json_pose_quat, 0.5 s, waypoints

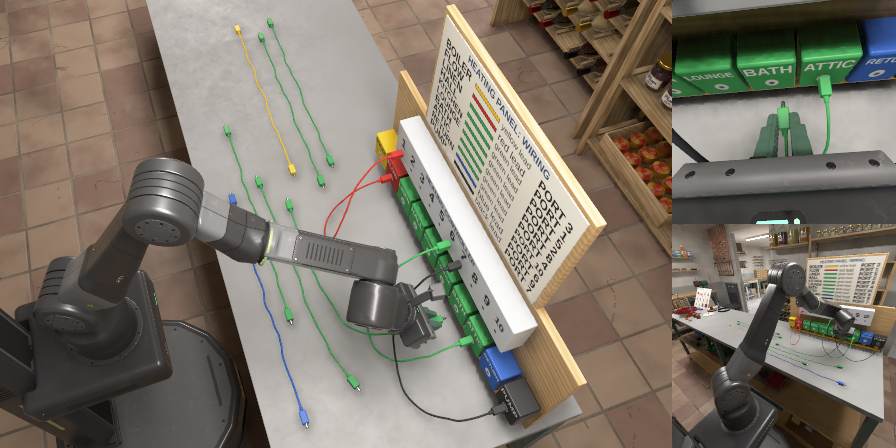R 703 -280 103, 61 0 -79, -1 -100 0, 13. Base. Camera 377 -622 1178, 18 49 -85, 94 -35 0
{"arm": {"position": [0.703, -0.280, 0.103], "rotation": [0.000, -0.946, 0.006, -0.324], "gripper": 0.013}, "base": [0.000, 0.000, 0.000]}

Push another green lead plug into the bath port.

{"arm": {"position": [0.716, -0.266, 0.095], "rotation": [-0.001, -0.946, 0.007, -0.325], "gripper": 0.000}}
